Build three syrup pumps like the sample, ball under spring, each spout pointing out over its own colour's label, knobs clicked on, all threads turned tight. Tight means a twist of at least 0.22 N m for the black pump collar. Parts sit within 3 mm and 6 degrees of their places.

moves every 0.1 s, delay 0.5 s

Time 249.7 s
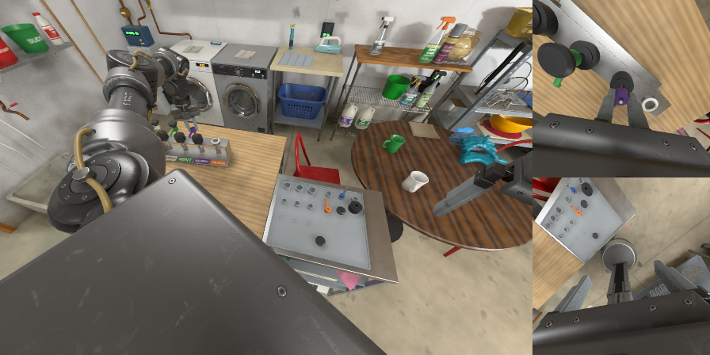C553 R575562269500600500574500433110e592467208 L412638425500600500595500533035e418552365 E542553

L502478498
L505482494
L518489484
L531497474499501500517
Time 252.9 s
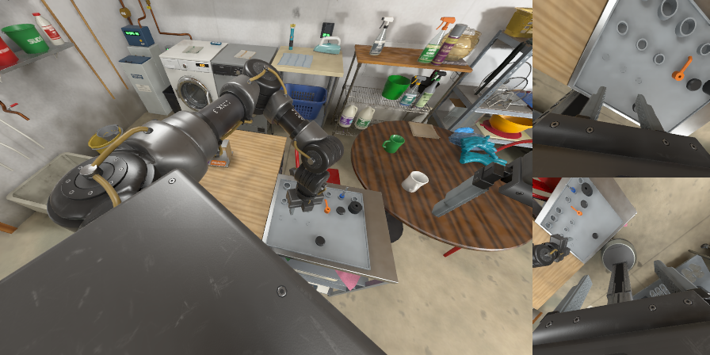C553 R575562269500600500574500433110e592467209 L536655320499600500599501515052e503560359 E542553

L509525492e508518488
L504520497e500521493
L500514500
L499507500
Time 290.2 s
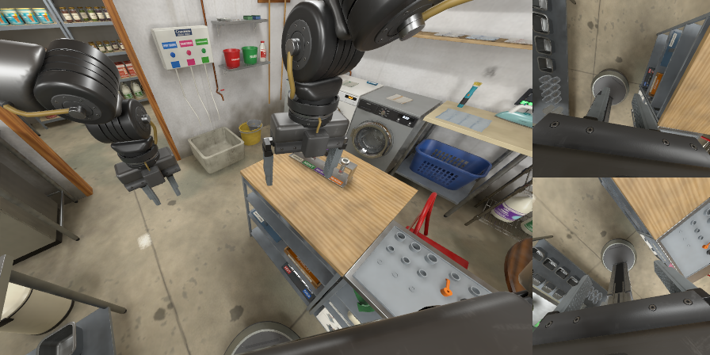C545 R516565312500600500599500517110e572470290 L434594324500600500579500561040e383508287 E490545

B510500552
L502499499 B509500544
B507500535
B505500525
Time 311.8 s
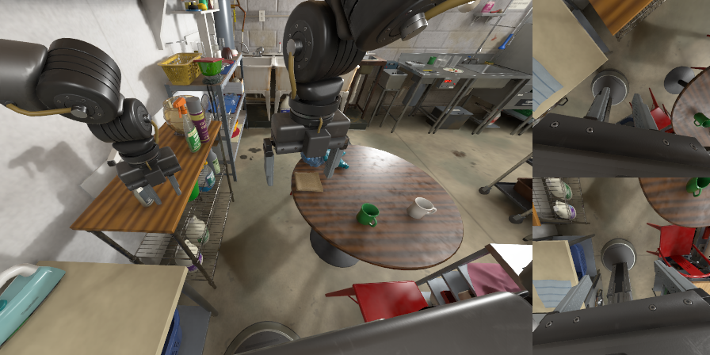C545 R516565313500600500599500517110e575470288 L435594324500600500579500561040e387508292 E490545

R502500499 B500500452
R501500500 B500500446
B500500442
B500500439
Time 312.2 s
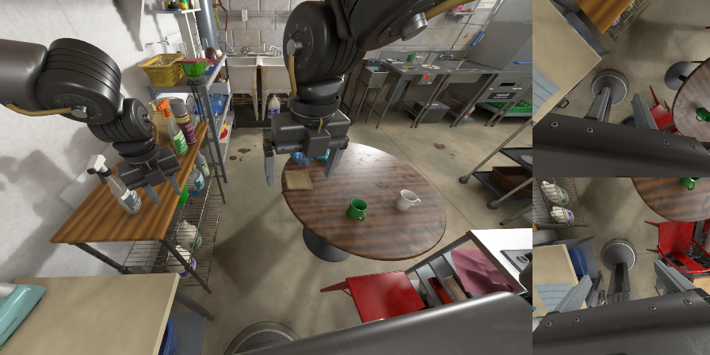C545 R516565312500600500599500517110e576470286 L435594324500600500579500561040e388508292 E490545

B500500434
B500500430
B500500427
L501499500 B500500425
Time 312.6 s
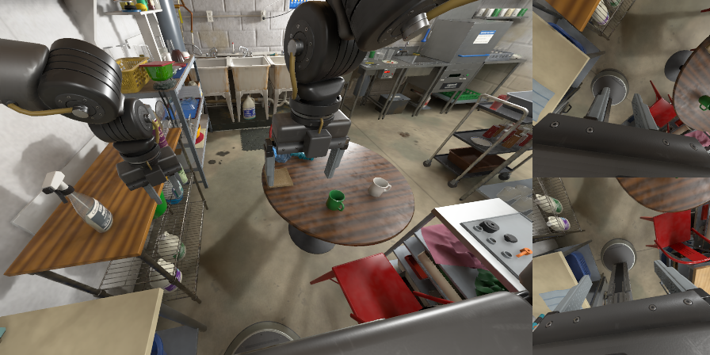C545 R517565312500600500599500517110e576470286 L435594324500600500579500561040e388508293 E490545

B500500421
R501500499 L501500500 B501500419
B501500418
B500500416
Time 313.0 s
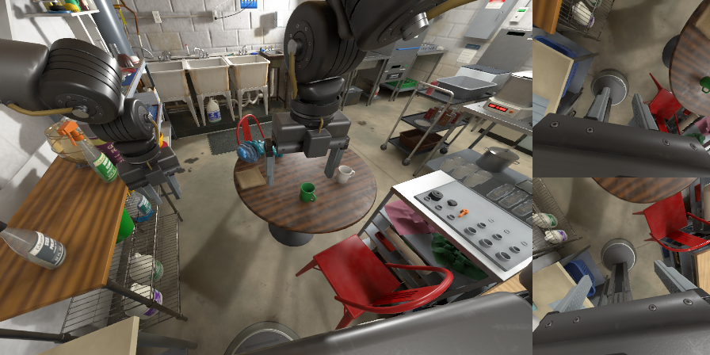C545 R517565312500600500599500517110e577470286 L435594324500600500579500561040e389508293 E490545

B500500413
B500500412
B500500412
B500500414
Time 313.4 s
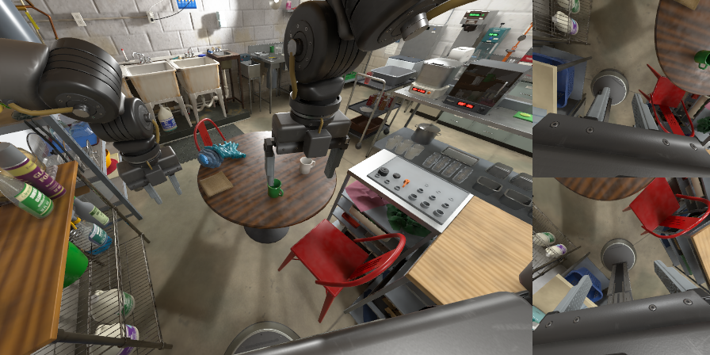C545 R517565312500600500599500517110e577470285 L435594325500600500579500561040e389508294 E490545

B500500414
B500500414
B500500414
B500500416
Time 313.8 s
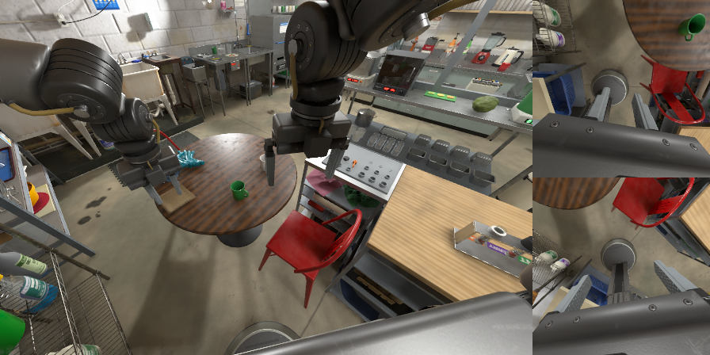C545 R517565312500600500599500517110e577470285 L435594324500600500579500561040e389508294 E490545

B500500418
B500501421
B501501425
B501501427
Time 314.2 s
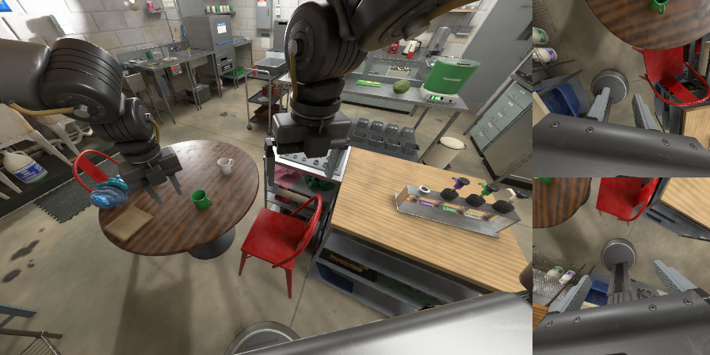C545 R517565312500600500599500517110e577470285 L435594324500600500579500561040e389508294 E490545

B500501430
B500501433
B500501438
L500499499 B500501442
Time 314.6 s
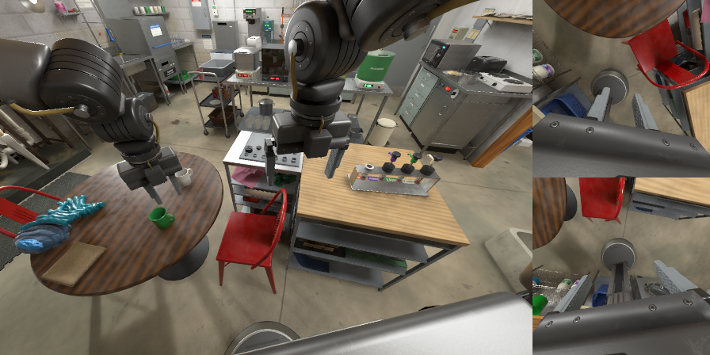C545 R517565312500600500599500517110e576470285 L435594324500600500579500561040e388508294 E490545

B500501446
R499500500 B501501451
L499500499 B501501457
B500501461
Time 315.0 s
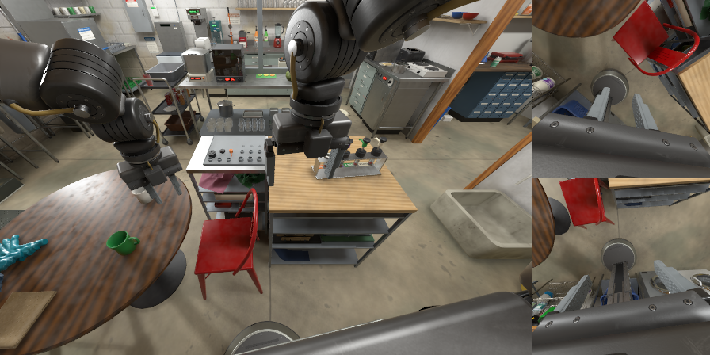C545 R517565312500600500599500517110e576470286 L435594324500600500579500561040e388508293 E490545

R499499500 B500501466
B500501473
B500501479
B500501484
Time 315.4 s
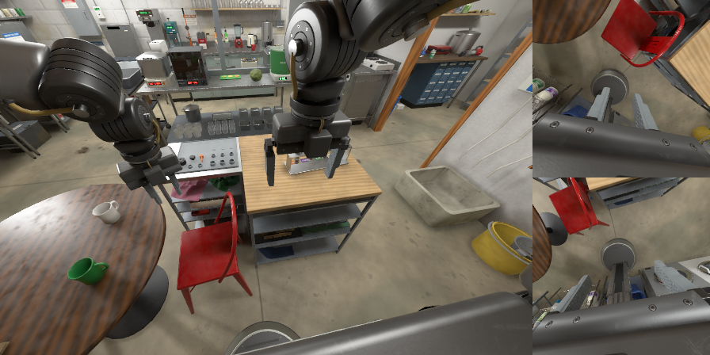C545 R517565312500600500599500517110e575470287 L435594324500600500579500561040e387508292 E490545

R498500500 L498500499 B501501489
hold
hold
hold
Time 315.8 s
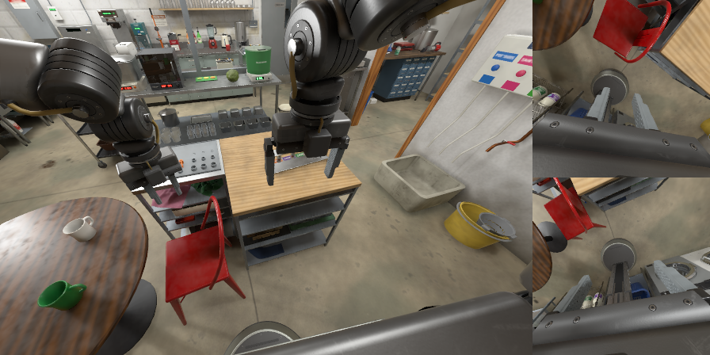C545 R517565312500600500599500517110e575470287 L435594324500600500579500561040e387508291 E490545

L500500500
hold
hold
hold
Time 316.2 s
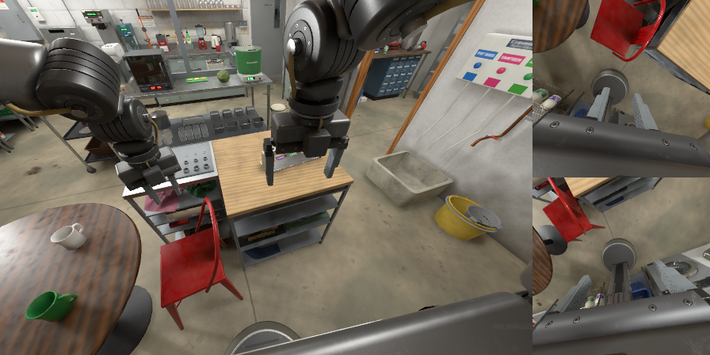C545 R516565312500600500599500517110e574470288 L435594324500600500579500561040e386508290 E490545

B500500500
hold
L502502500500501499500
L506504501501503498500
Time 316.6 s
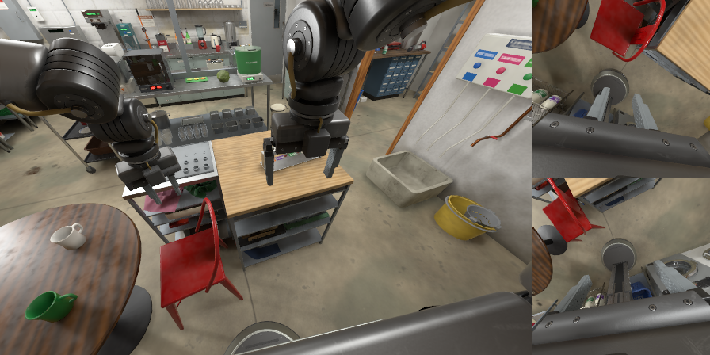C545 R516565312500600500599500517110e574470288 L435594324500600500579500561040e386508290 E490545

L509507502501505497500
L512510503502507496500e497514507
L516512504502509495500e496519509
L519513505503511494500e496521509
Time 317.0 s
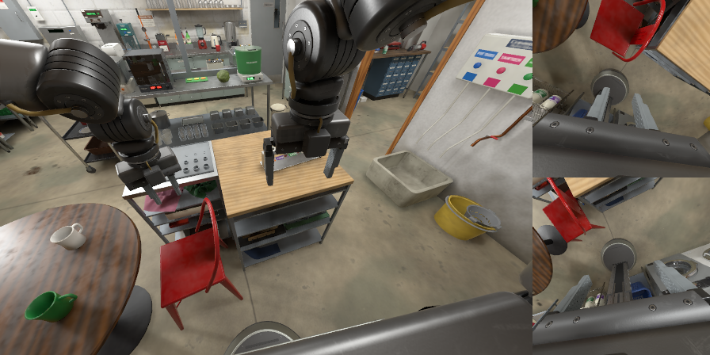C545 R516565312500600500599500517110e574470288 L435594324500600500579500561040e386508290 E490545

L522515505504512492500e495522508
L525516505505512491500e494526509
L528516505506513490500e495531510
L531516505507514489500e493535509
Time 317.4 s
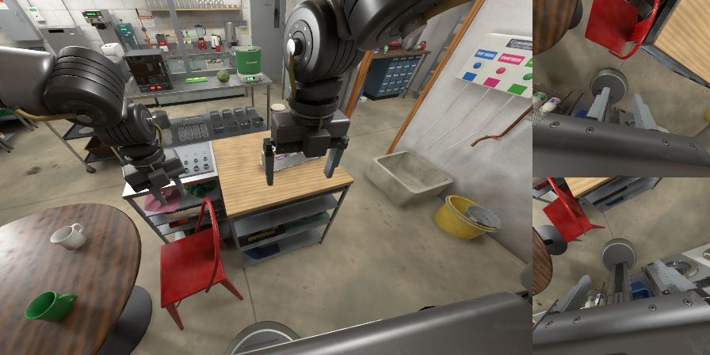C545 R516565312500600500599500517110e574470288 L439598325505600502584495554040e385514293 E490545

L532516505508513488500e492536507
L534514505509513487500e491540506
L534512505510512486500e491544504
L534510506512511486500e491546502
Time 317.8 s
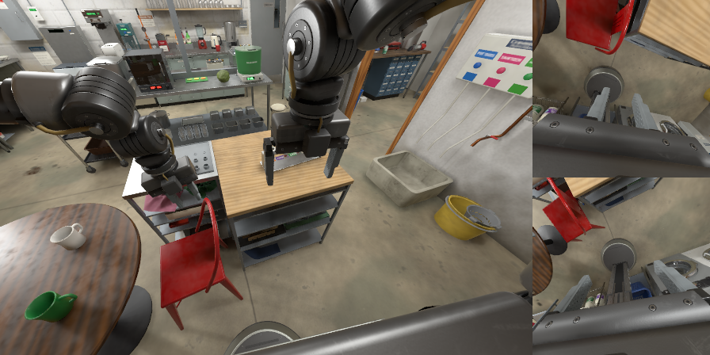C545 R516565312500600500599500517110e574470288 L449604327517598506591482538040e383524297 E490545

Re500500499 L532508507514509485500e493550499
L530506508514507486500e494552497
L526504509515505486500e494552493
L522503510516503486500e493554488
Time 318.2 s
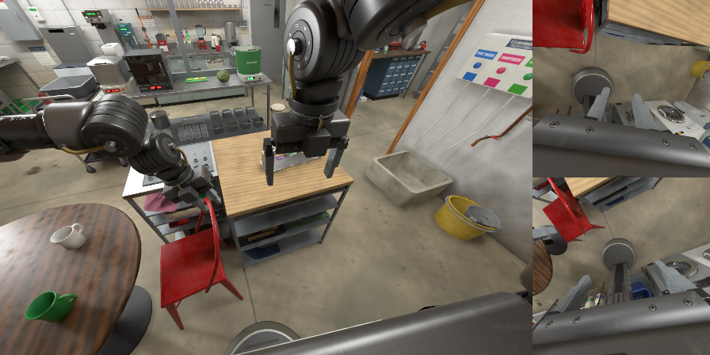C545 R516565312500600500599500517110e574470288 L463610330536593512591463516040e381541300 E490545

L516502510516500488500e493557484
L510501511515498489500e495555481
L505502510515496490500e495554476
L499503510515494492500e497553472
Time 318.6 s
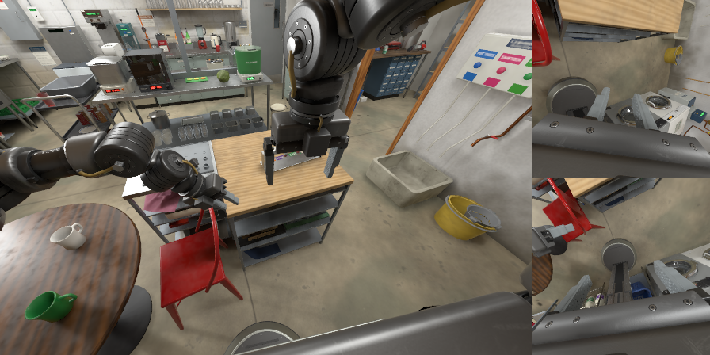C545 R516565312500600500599500517110e574470288 L476614333556580523583444496040e379562299 E490545

L492505509514493495500e498552468
L486508508512491497500e499550465
L480510506511490498500e500547461
L474514505510488500500e500545457
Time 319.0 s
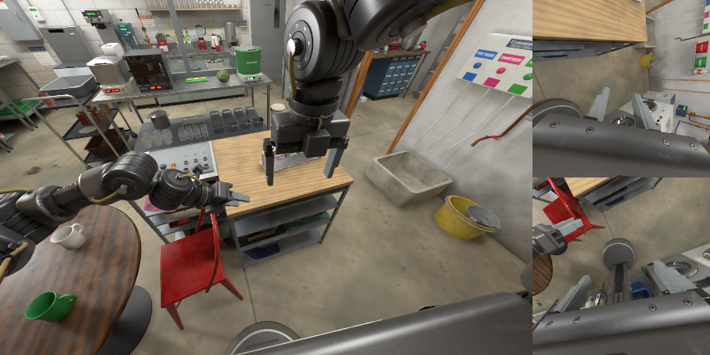C545 R516565312500600500599500517110e574470287 L482614337568562539572433482040e376584291 E490545

L468517503508487503500e501540455
L462521500506486506500e502536453
L458525496505486508500e502532451
L455528492503486510500e503528450
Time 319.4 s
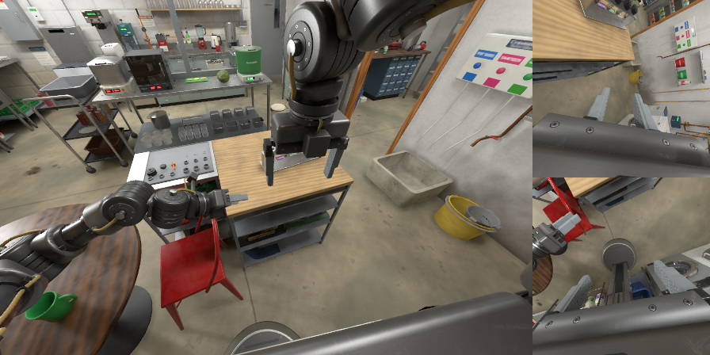C545 R516565312500600500599500517110e574470288 L478617341566549557570432477040e376605277 E490545

L454529488500486511500e504524450
L453529483499487512500e504519449
L456529479498489512500e504516450
L459528476496491512500e505513452
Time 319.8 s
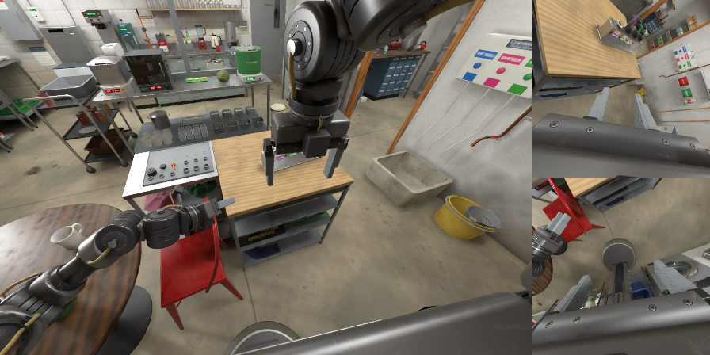C545 R516565312500600500599500517110e574470288 L464625342551545573577439484040e376620258 E490545

L462526473496493512500e506509453
L465524471496495512500e507506454
L469521471495496511500e507504458
L471518471495496511500e507502461
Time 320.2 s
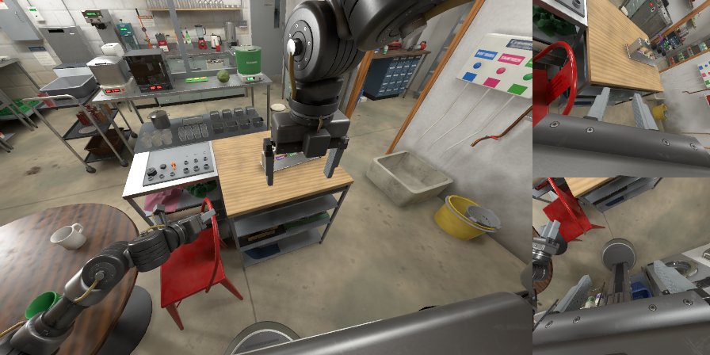C545 R516565312500600500599500517110e574470288 L444637336529551581588452499040e377628237 E490545

L474517471495497510500e506500463
L476515472495498509500e506498465
L478512473495499509500e506497468
L480511475495499508500e505496472
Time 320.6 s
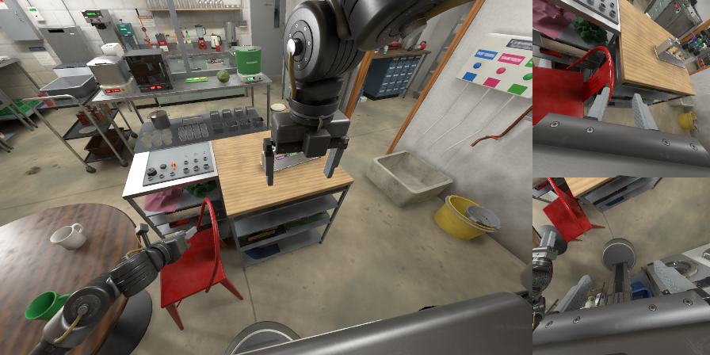C545 R516565312500600500599500517110e574470288 L428648325512560579594468510040e378630218 E490545

L482510477495499507500e505496475
L484508479496500507500e504496478
L486506482497500506500e504496481
L489505485497500505500
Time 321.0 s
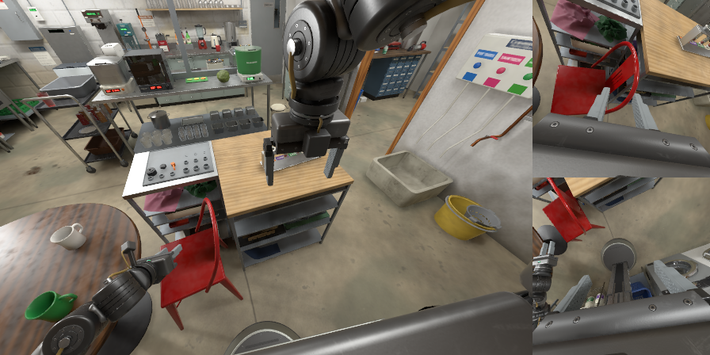C545 R516565312500600500599500517110e574470288 L417655312500566575597483515040e380629203 E490545

L491503488497499504500
L494503492
L496502495499500501500
L498500498499500501500
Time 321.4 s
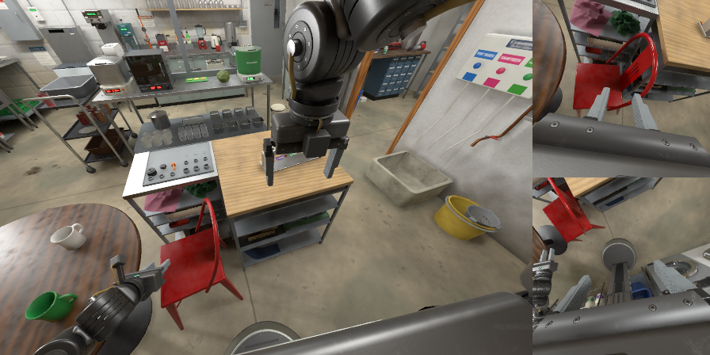C545 R516565312500600500599500517110e574470288 L409659303493571570599494516040e381627193 E490545

hold
L500500500
hold
hold
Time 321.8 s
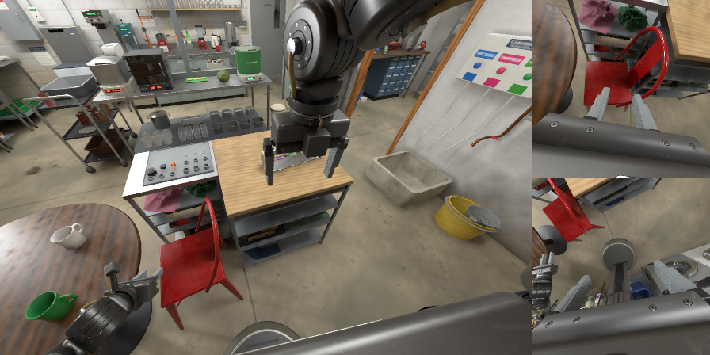C545 R516564312500600500599500517110e574470288 L406660298489572568599499517040e382626189 E490545

R500501500 L500501500
R500503500e500504501 L500503500e501504499
R500507500e500508500 L500507500e500507499
R500511500e500511500 L501511500e499511500
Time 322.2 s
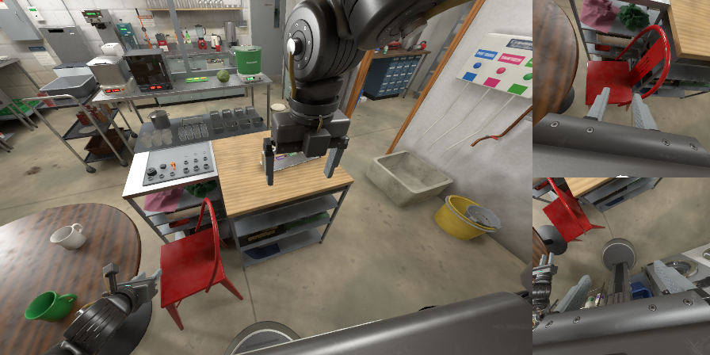C545 R516565312500600500599500517110e574470288 L406660298488573567599500517040e382626190 E490545

R500514500e500514500 L501514500e500514500
R500516500e500517500 L500516500e500517500
R501519500e500520500 L500519500e500520499
R501523500e500522501 L500523500e503523498
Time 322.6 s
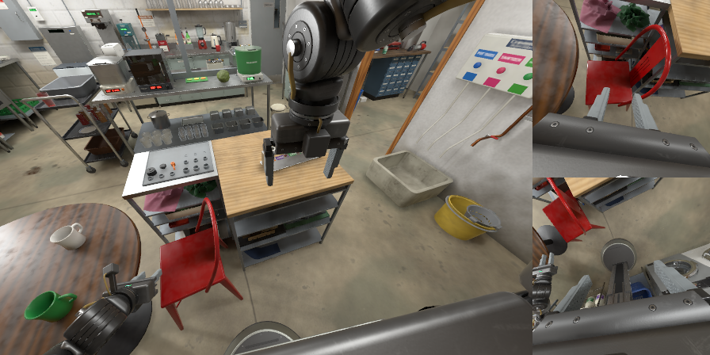C545 R516565312500600500599500517110e574470288 L405660298488573568599500517040e382626189 E490545

R500526500e499523502 L500526500e507525496
R500526500e499523502 L500526500e507525497
R500523500e500522501 L500523500e504523498
R500520500e500521500 L500520500e501521499
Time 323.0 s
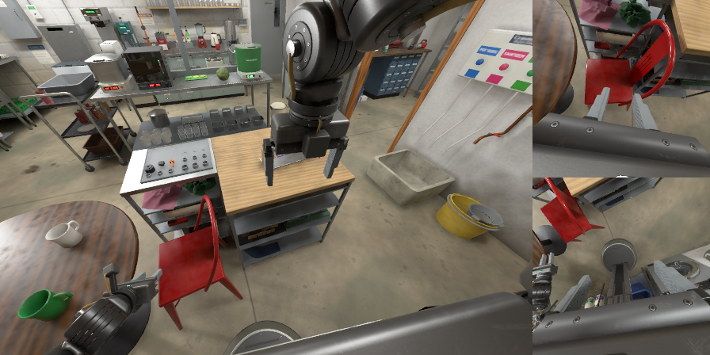C545 R516565312500600500599500517110e574470288 L406661298488573567599500517040e382626189 E490545

R500520499e500521500 L500520500e500520500
R500521499e500521500 L501521500e500521500
R500521500e500521500 L501521500e501521499
R500520501e500521499 L500520500e499520500
